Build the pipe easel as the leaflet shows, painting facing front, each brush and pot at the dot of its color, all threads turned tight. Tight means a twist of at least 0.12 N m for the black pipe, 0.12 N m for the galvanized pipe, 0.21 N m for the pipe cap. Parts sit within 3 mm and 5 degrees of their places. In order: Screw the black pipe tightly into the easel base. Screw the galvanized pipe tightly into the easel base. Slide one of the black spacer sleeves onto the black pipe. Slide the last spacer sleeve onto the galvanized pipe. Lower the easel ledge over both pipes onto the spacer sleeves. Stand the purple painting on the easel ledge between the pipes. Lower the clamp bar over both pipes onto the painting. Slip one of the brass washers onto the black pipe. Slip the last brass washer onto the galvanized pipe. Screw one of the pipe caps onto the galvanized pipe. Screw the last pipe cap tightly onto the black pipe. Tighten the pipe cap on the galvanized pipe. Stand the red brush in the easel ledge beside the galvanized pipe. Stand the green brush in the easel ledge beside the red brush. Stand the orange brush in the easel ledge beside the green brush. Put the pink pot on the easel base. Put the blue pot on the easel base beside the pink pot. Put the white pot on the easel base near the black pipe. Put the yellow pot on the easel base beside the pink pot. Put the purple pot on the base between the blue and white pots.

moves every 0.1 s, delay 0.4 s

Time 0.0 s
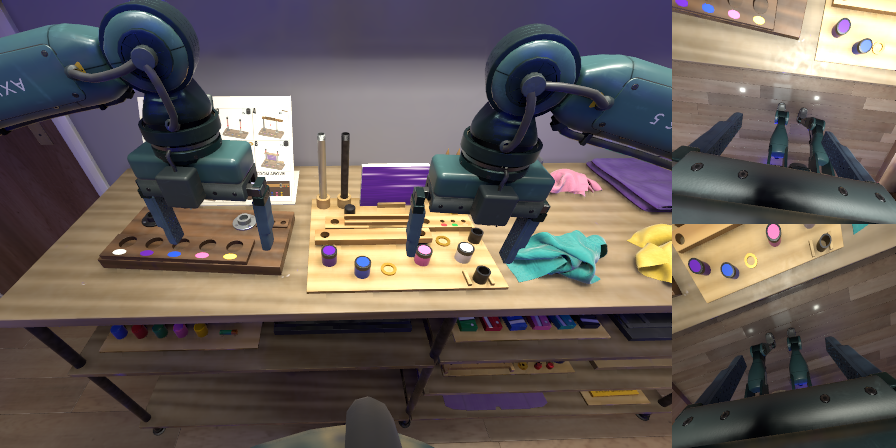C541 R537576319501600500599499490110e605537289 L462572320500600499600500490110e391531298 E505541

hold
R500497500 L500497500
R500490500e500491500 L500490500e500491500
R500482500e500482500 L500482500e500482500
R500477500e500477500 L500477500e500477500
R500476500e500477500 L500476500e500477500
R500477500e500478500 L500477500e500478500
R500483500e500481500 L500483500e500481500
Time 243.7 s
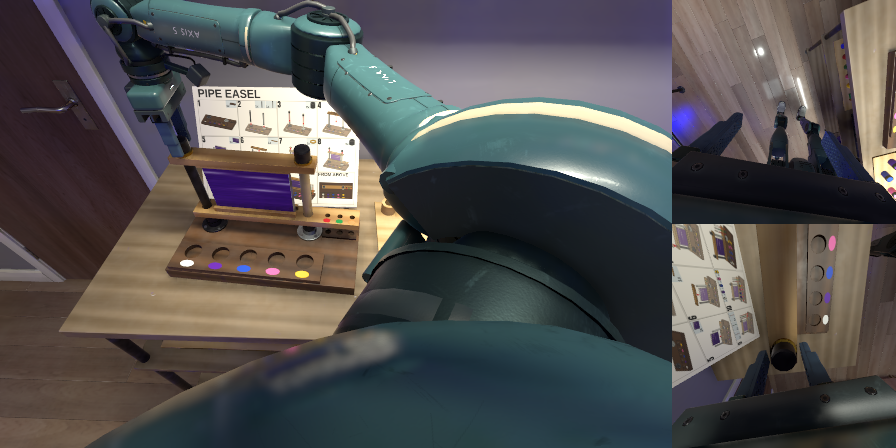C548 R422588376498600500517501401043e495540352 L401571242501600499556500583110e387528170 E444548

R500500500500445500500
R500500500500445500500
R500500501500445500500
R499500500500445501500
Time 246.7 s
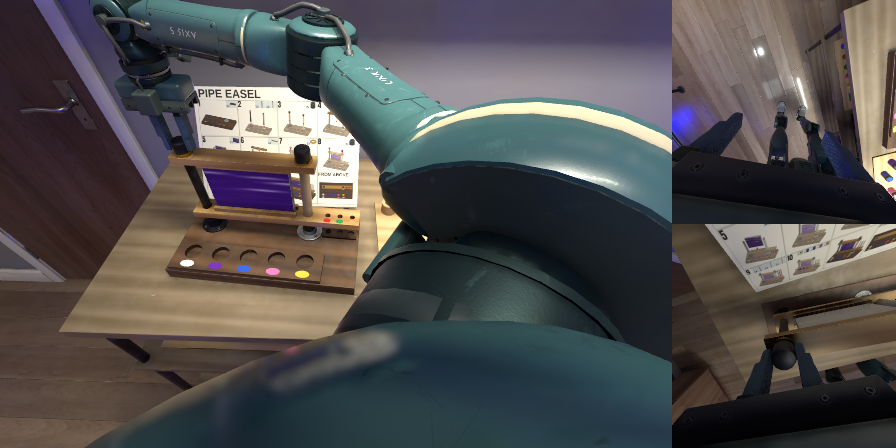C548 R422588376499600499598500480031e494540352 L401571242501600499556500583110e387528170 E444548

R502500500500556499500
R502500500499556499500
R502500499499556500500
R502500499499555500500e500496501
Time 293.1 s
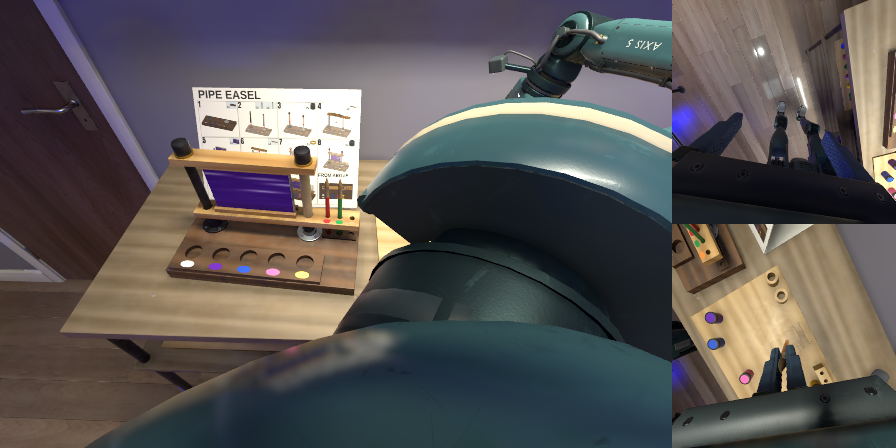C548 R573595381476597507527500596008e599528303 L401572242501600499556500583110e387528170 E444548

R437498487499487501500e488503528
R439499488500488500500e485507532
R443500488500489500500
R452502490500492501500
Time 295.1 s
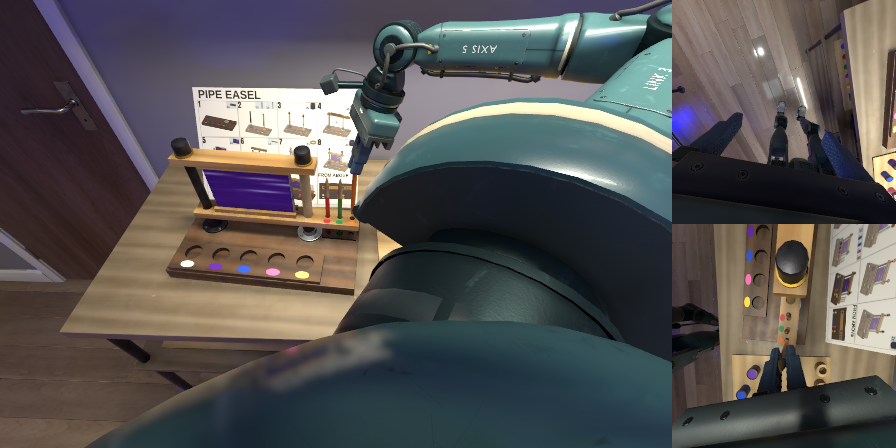C548 R506595367474596495481500598008e585532331 L401572242501600499556500583110e387528170 E444548

R499505500
R500505500
R500505500
R500504500
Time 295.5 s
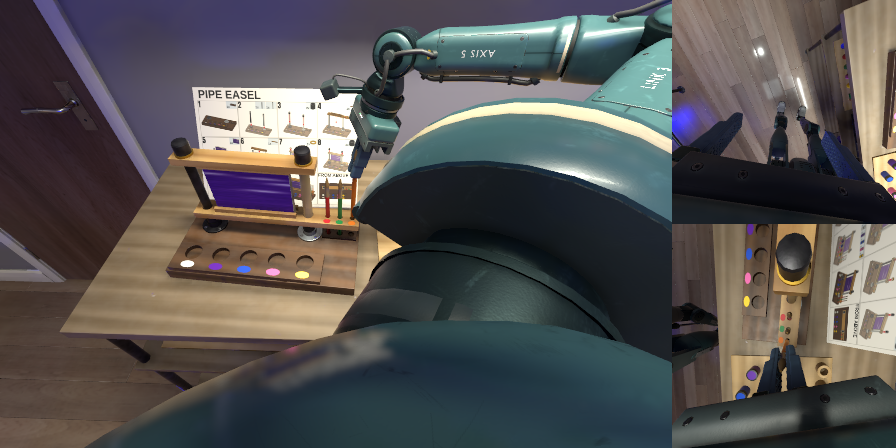C548 R506597367474596495481500598008e584532331 L401572242501600499556500583110e387528170 E444548

R500504500
hold
hold
hold
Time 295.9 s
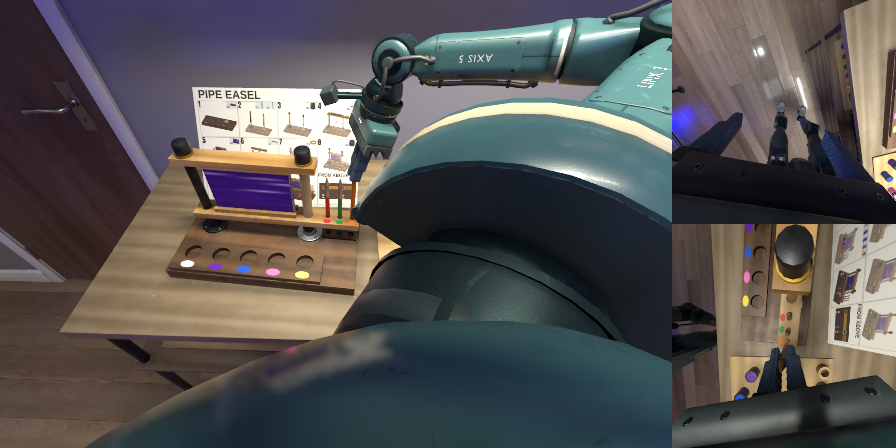C548 R506600367474596495481500598008e584532331 L401572242501600499556500583110e387528170 E444548

R500507500
R500516501
R500522501
R500524501
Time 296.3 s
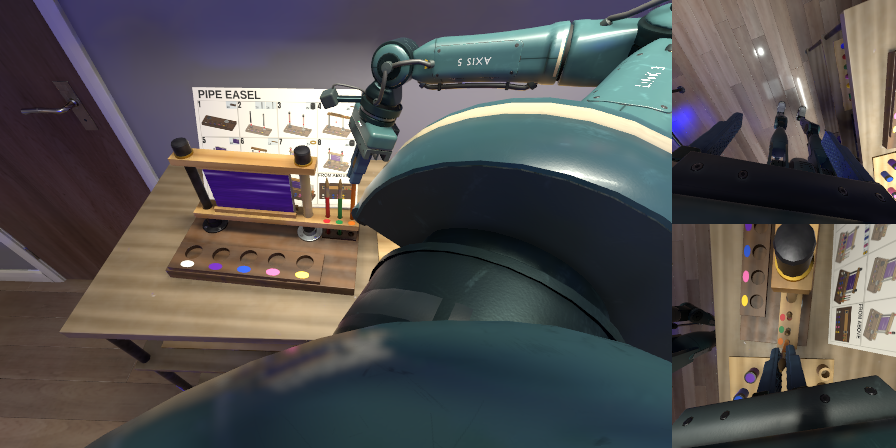C548 R506601367474596495481500598008e584532331 L401572242501600499556500583110e387528170 E444548

R500519501500500500500
R500514500
R500511500
R500508500
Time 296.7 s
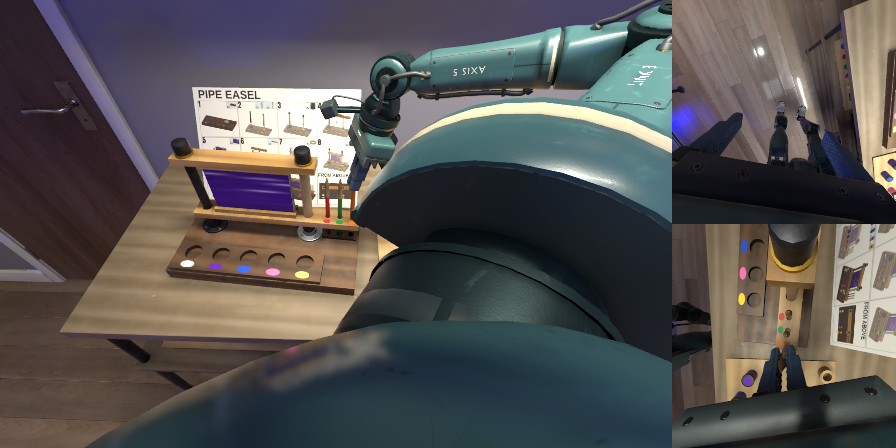C548 R506607367474597495481500598008e583532333 L401572242501600499556500583110e387528170 E444548

hold
R500501500
hold
hold
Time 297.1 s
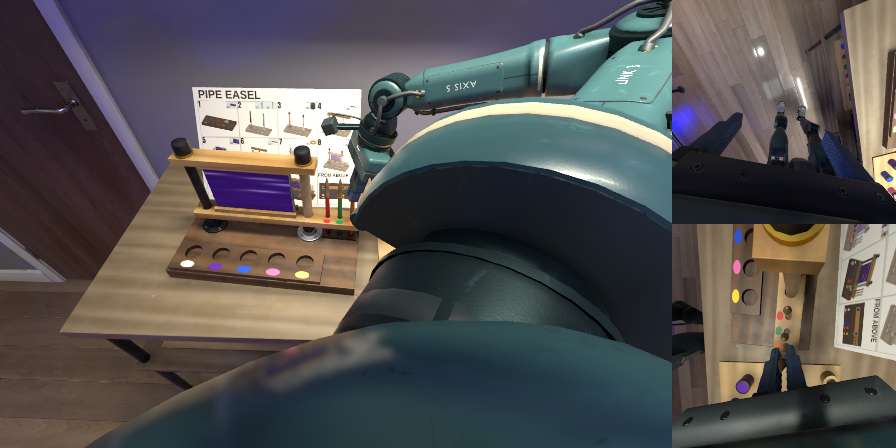C548 R506614367474597495480500598008e581533335 L401572242501600499556500583110e387528170 E444548

R500500500500500500514
hold
hold
hold
hold
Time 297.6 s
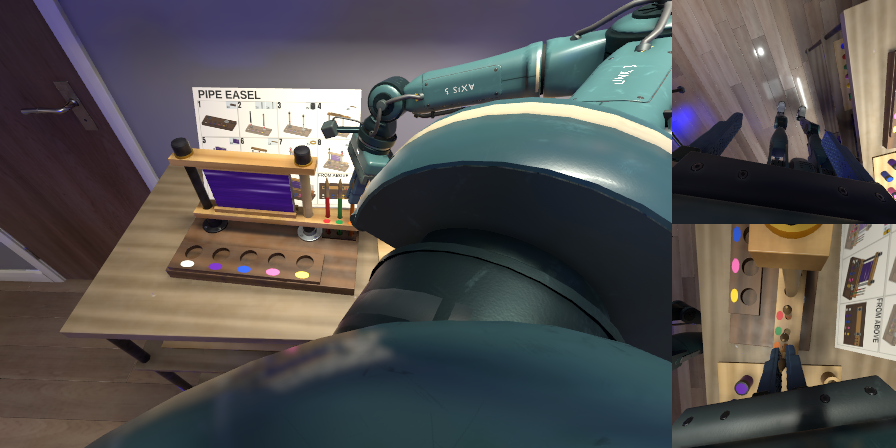C548 R506615367474597495480500598008e581533335 L401572242501600499556500583110e387528170 E444548

hold
hold
R500490500500500500530
R500478500e506501494
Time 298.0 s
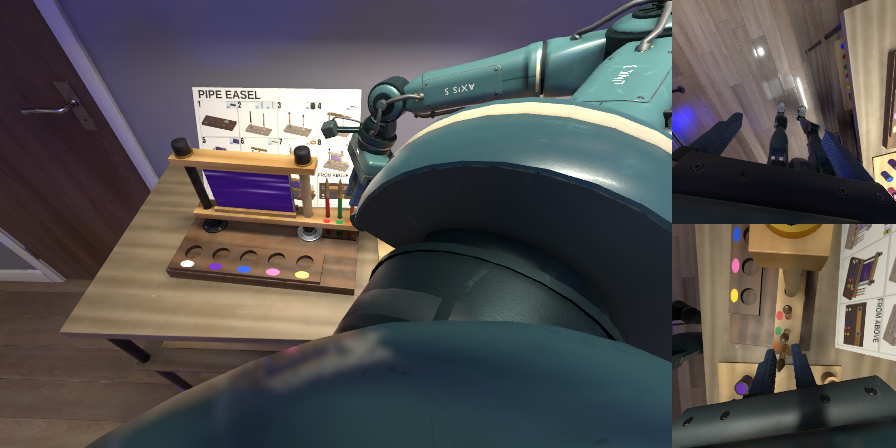C548 R506615367474597495480500598022e581533335 L401572242501600499556500583110e387528170 E444548

R500470500
R501468499
R511470496500502499500
R523475492500504499500
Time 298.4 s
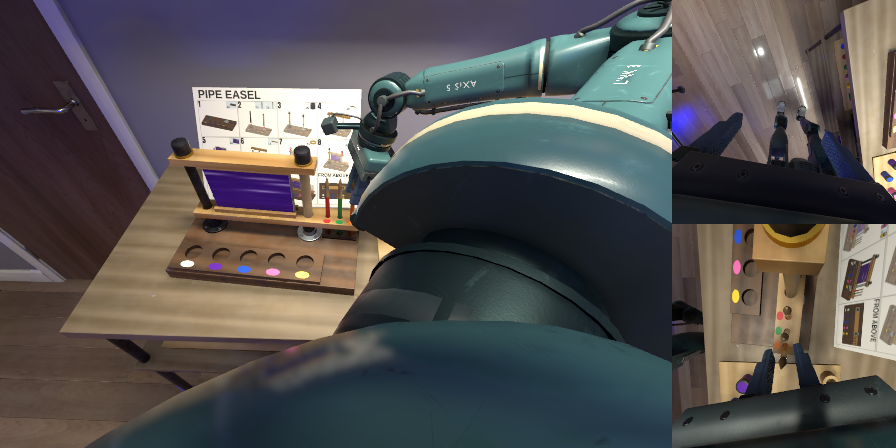C548 R506612367475597495481500598032e581533334 L401572242501600499556500583110e387528169 E444548

R538492486500507498500
R550510481500511496500e523485458
R555519480500514495500e521487455
R555521480500515495500
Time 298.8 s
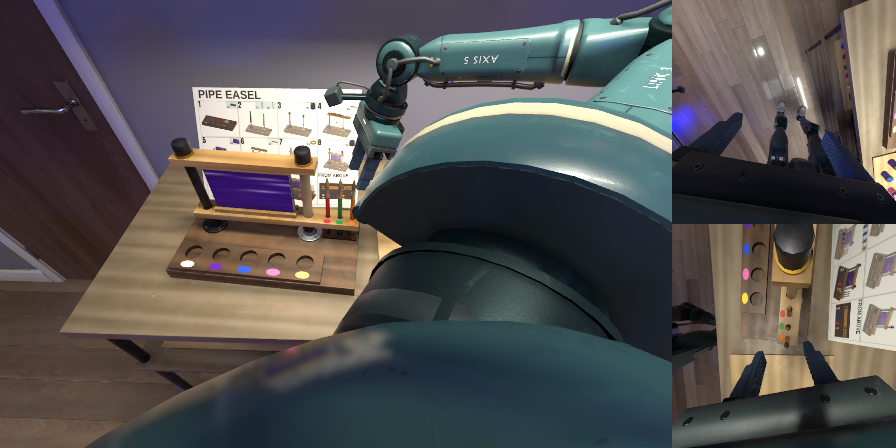C548 R509598366475597495483500598052e585531330 L401572242501600499556500583110e387528169 E444548

R556523480499515494500
R556523480499516494500e507487464
R554523480499516494500e505491468
R555525479499516494500e502490473
